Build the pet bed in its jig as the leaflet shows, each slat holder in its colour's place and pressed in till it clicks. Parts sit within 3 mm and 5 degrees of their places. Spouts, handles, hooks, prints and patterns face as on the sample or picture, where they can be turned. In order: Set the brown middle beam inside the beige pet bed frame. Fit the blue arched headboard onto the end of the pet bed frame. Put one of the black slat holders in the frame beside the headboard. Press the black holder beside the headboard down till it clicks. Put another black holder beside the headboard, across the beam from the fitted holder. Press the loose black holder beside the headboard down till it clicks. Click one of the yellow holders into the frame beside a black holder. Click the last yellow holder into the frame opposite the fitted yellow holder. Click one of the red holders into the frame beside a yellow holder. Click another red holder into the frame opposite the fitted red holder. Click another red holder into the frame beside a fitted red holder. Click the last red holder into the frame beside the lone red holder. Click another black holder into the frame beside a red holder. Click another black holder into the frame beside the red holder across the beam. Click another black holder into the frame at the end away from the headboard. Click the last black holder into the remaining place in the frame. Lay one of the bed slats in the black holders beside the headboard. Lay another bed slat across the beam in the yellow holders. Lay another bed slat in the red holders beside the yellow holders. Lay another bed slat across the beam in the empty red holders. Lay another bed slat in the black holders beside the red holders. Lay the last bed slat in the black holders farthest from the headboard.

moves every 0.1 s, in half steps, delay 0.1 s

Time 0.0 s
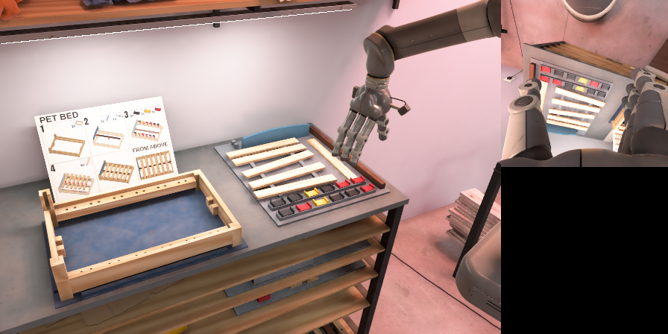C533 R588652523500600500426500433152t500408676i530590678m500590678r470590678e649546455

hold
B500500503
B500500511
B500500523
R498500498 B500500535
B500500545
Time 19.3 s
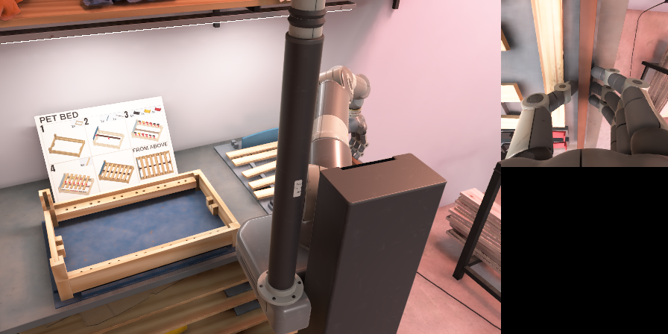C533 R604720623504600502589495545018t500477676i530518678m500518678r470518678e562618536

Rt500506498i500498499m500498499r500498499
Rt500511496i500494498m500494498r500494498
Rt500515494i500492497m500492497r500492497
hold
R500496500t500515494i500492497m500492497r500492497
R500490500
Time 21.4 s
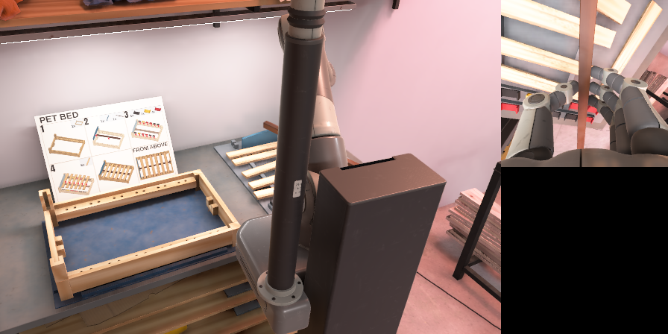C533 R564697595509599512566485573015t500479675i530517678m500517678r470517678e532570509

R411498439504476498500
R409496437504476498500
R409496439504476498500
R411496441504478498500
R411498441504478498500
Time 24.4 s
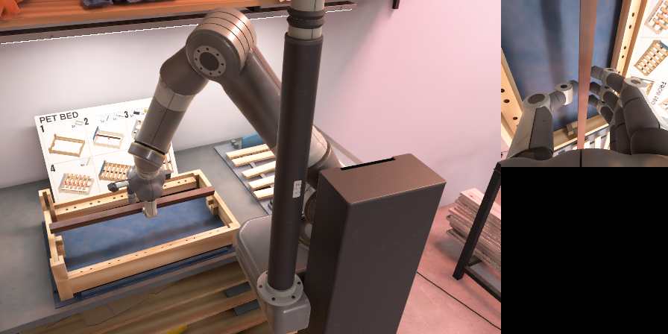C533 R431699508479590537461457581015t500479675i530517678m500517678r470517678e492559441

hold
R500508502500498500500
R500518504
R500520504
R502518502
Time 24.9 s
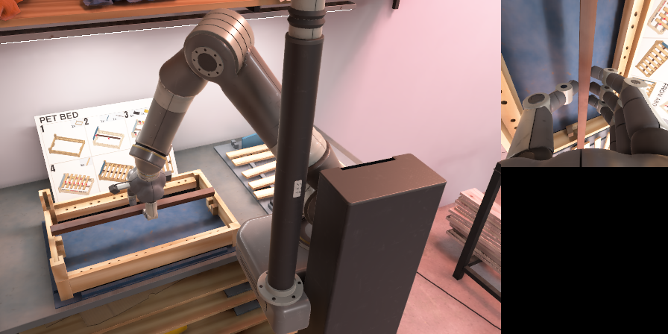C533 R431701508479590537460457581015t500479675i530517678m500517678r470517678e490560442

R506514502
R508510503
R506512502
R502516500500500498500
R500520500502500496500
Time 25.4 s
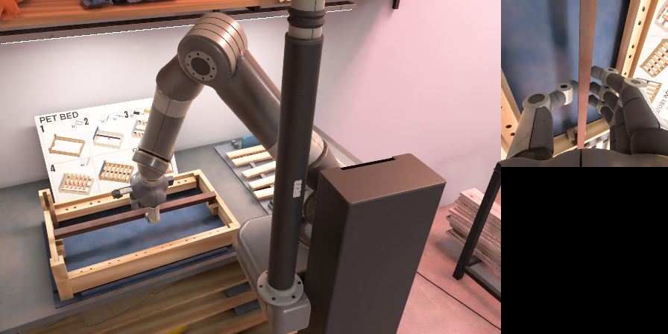C533 R432706509478590537460457581015t500479675i530517678m500517678r470517678e487562443

R498518498
R500510498500500498500
R502504496496500498500
R502502496492500497500
R502500500487500493500
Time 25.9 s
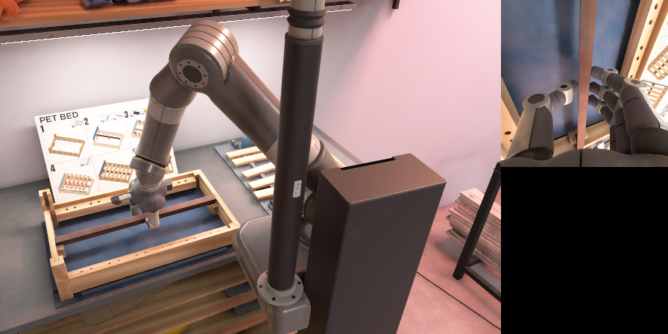C533 R432710508482591536459459582015t500479675i530517678m500517678r470517678e485565445

R500502502481500490500
R500504504475500488500e510500575
R498506506469500486500
R497512506469500485500
R496514504473500486500
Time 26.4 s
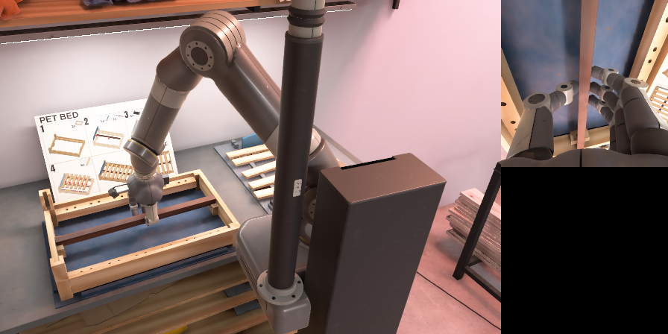C533 R431710509490598519456479587015t500479675i530517678m500517678r470517678e487565460

R498514502481500491500
R500510500490500497500
hold
R502500500
hold
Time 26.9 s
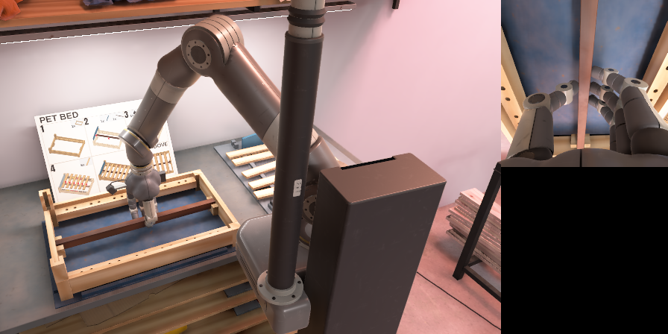C533 R431713510497600505455495589015t500479675i530517678m500517678r470517678e486569470

Rt500512495
Rt500505498i500496499m500496499r500497499
Rt500499500i500501500m500501500r500501500
R500484502t500499500i500502500m500502500r500502500
R500460502t500498500i500503500m500503500r500503500
R507452507502500500500t500497500i500504500m500504500r500504500
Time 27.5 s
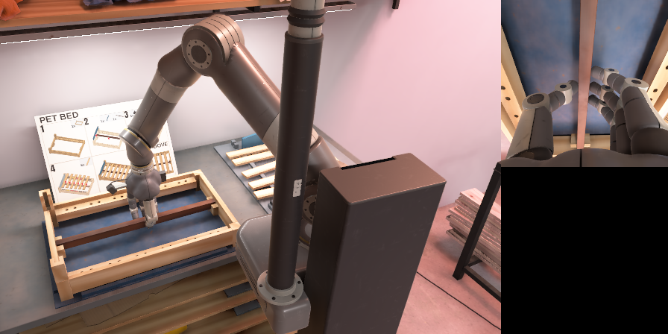C533 R431712510497600505455495589018t500477676i530519678m500519678r470519678e486568470

R516460519t500490500i500510500m500511500r500510500
R529474540t500492500i500510500r500510500
R547482562502500500500t500494500
R558488576502500502500t500497500
R563492581502500502500
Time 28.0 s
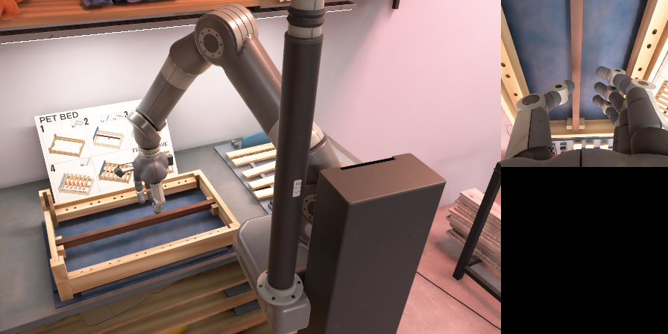C533 R439702521497600507455493589038t500469676i530530678m500530678r470530678e495563473

R563494585504500502500
R563492585
R563492583504500502500
R563492585
R563492585504500502500
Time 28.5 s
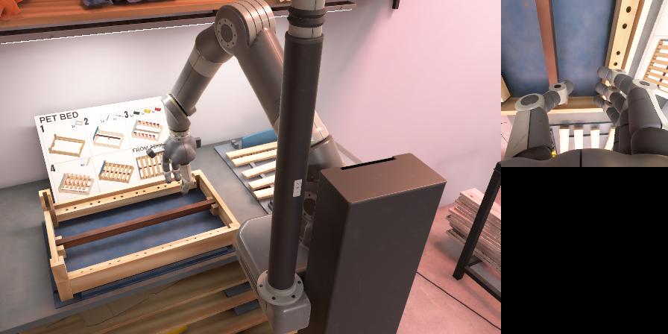C533 R456700544495599509455489589039t500468676i530530678m500530678r470530678e504562484

R565494585
R565494585504500502500
R563494583
R563494583504500502500
R563494585
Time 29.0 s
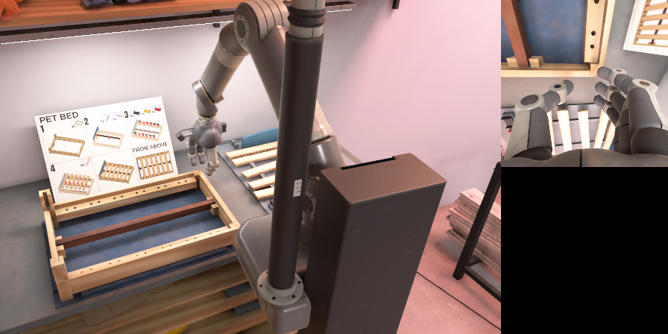C533 R474699568494599512455487588039t500468676i530530678m500530678r470530678e513565495

R565494585504500502500
R565494583504502502500
R563494585504502502500
R563494585504500502500
R563494585504500502500
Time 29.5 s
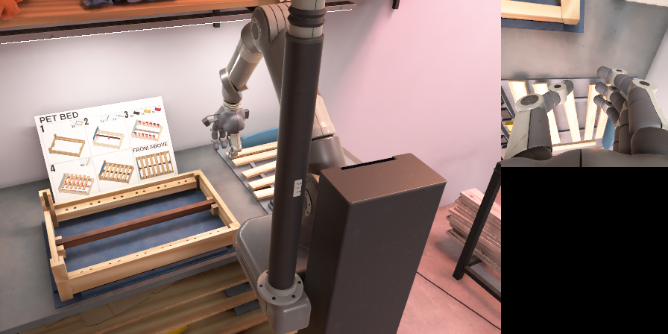C533 R492697592492599515456483588039t500468676i530530678m500530678r470530678e522571507

R563494583504500502500
R563494583504500502500
R563494585506500502500
R565494585
R565494583504500502500
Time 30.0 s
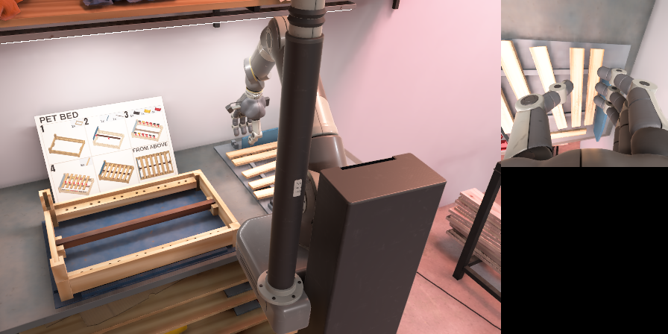C533 R507695613491598518456480587039t500468676i530530678m500530678r470530678e529579517

R563494585504500502500
R563494585504500502500
R561496581506500502500
R556496576
R550498568504502502500
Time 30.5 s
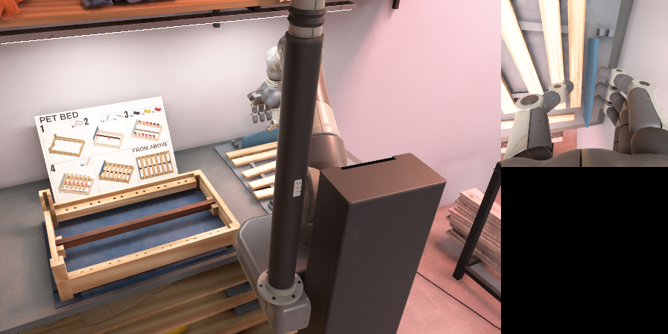C533 R527694639489597521456477587039t500468676i530530678m500530678r470530678e540600531

R543504561504500502500
R536510549504500502500
R525518532
R509522515
R500512506
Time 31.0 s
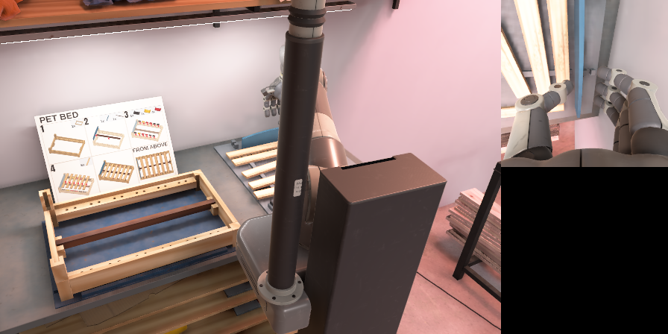C533 R536697652488597523457475587039t500468676i530530678m500530678r470530678e545620538

R500502502
hold
hold
R498520502t500505500i500495500m500495500r500495500
R498542502
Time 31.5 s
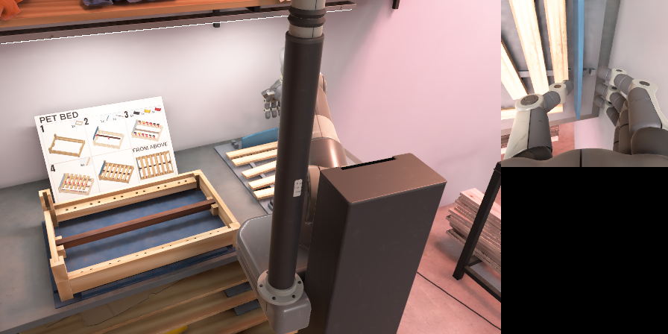C533 R536698652488597523457474586039t500468676i530530678m500530678r470530678e545622538

R498552502i500495500m500495500r500495500
R498548502t500504500i500495500m500495500r500495500
R500540500t500504500i500495500m500495500r500495500
R500534500t500504500i500496500
R500518500t500502500i500499500m500499500r500499500
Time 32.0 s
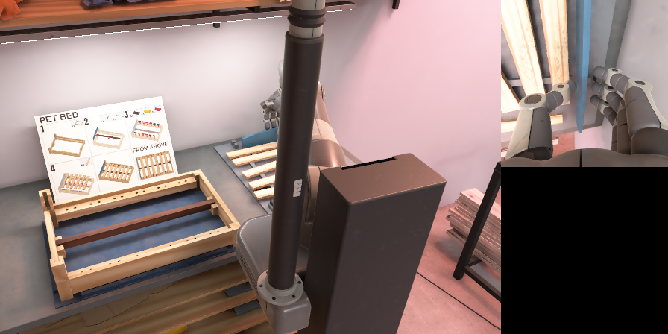C533 R536711652489597523457474586024t500474676i530522678m500522678r470522678e545629539

Rt500507498i500496499m500496499r500496499
Rt500502500i500499500m500499500r500499500
Rt500506498i500496499m500496499r500496499
Rt500502501i500496500m500496500r500496500
Rt500502501
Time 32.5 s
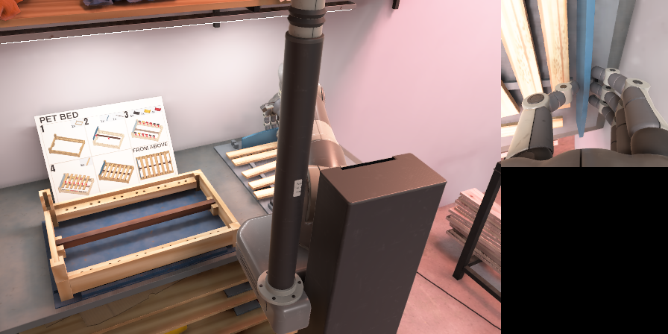C533 R536712652489597523457474586015t500480674i530519677m500518678r470519677e545629539

Rt500502502i500497501m500496501r500497501
Rt500503501i500496501m500496501r500496501
Rt500505500i500496500m500495500r500496500
Rt500503500i500494500m500494500r500494500
Rt500502499i500499499m500498499r500499499
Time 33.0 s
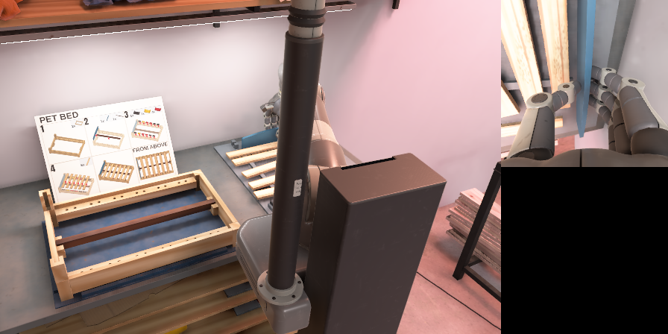C533 R536712652489597523457474586007t500482676i530514678m500513679r470514678e545629539

Rt500509496i500496498m500496498r500496498
Rt500515493i500494497m500493497r500494497
Rt500519492i500492497m500491496r500492497
R500494500t500518492i500492497r500492497
R500486500
